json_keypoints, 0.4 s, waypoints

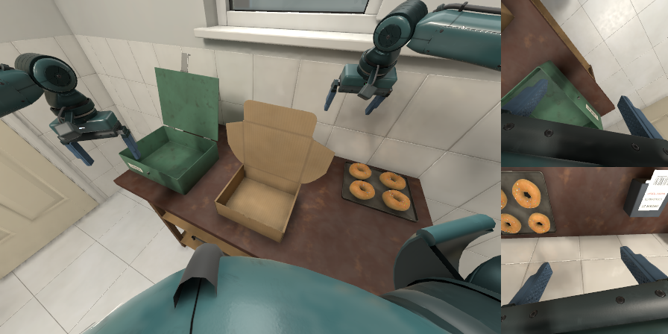R 510 -408 327, 35 -16 -92, 43 90 0, 107. L 529 274 248, 0 0 -100, 0 100 0, 110. Base. Head -13 45. Camera 109 -18 554, 69 -16 -71, -22 -97 0
{"right": {"points": [468.4, -388.5, 437.2, 483.2, -465.6, 326.5, 537.5, -350.9, 326.6]}, "left": {"points": [528.7, 274.2, 368.5, 528.6, 339.1, 248.4, 528.7, 209.1, 248.5]}, "base": [0.0, 0.0, 0.000], "head": [-0.225, 0.784]}

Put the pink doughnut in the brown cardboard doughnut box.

{"right": {"points": [430.4, -454.6, 323.2, 404.4, -523.3, 209.0, 502.1, -442.2, 208.6]}, "left": {"points": [528.7, 274.1, 368.4, 528.6, 339.1, 248.4, 528.7, 209.1, 248.4]}, "base": [0.1, 0.1, 0.000]}
